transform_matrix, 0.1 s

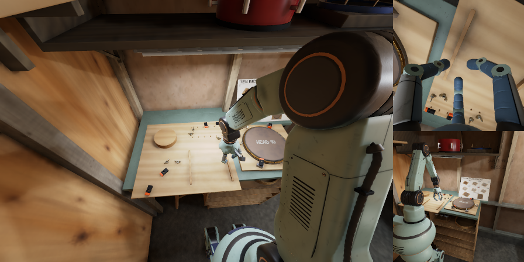R 373 9 94, -3 -12 -99, 14 98 -13, 34, tips 0 -26 145, 22 13 145, -22 12 145. Base. Head -5 50. Camera 49 203 707, 64 -6 -77, -9 -100 0
matrix: -0.990 0.137 -0.028 0.373 0.139 0.982 -0.125 0.009 0.011 -0.128 -0.992 0.094; gripper: 0.034; thumb: 0.000 -0.026 0.145; index: 0.022 0.013 0.145; middle: -0.022 0.012 0.145
base: 0.000 0.000 0.000
head: -0.088 0.872

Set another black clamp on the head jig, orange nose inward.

matrix: -0.999 -0.027 -0.025 0.368 -0.025 0.996 -0.083 0.070 0.027 -0.083 -0.996 0.094; gripper: 0.029; thumb: 0.000 -0.021 0.144; index: 0.015 0.009 0.143; middle: -0.016 0.009 0.143
head: -0.086 0.872
